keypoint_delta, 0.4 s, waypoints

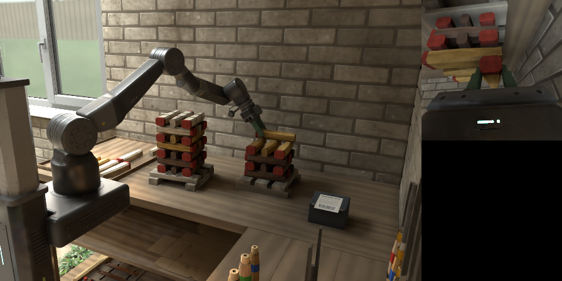R 229 417 1505, 54 80 -27, 45 0 89, 39. Base. Camera 625, 0 29 96, 100 -1 0

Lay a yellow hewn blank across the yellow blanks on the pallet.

R499502500495500487509500513 B500500500
